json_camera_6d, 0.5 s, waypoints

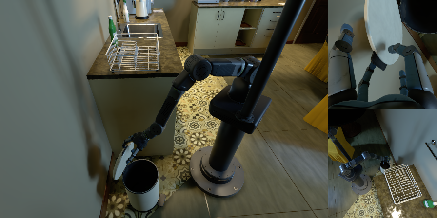R -210 239 993, -71 57 42, 8 65 -75, 150, tips 0 -90 146, 29 0 147, 0 86 146, -30 0 147. Camera 1423, 0 -76 -65
{"arm": {"position": [-0.210, 0.239, 0.993], "rotation": [0.701, 0.501, 0.507, 0.079, 0.652, -0.754], "gripper": 0.150, "thumb": [0.000, -0.090, 0.146], "index": [0.029, 0.000, 0.147], "middle": [0.000, 0.086, 0.146], "ring": [-0.030, 0.000, 0.147]}}

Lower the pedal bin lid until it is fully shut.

{"arm": {"position": [-0.117, 0.290, 0.990], "rotation": [0.690, 0.560, 0.459, -0.025, 0.652, -0.758], "gripper": 0.150, "thumb": [0.000, -0.089, 0.146], "index": [0.029, 0.000, 0.147], "middle": [0.000, 0.086, 0.146], "ring": [-0.029, 0.000, 0.147]}}
